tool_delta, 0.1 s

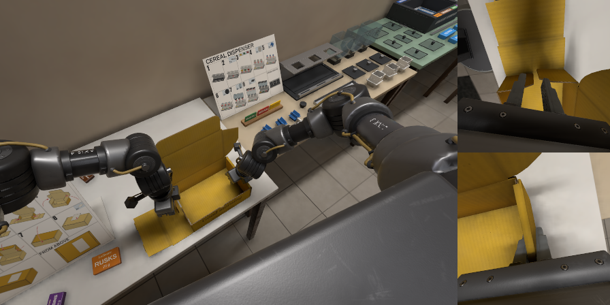R 25 772 439, -23 91 34, 83 0 55, 9. L -192 692 273, -1 100 2, -23 -2 97, 28. Base. Camera 801, 0 81 58, 100 0 0

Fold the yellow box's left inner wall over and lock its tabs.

R499500502500500500497 L540485503497500554486
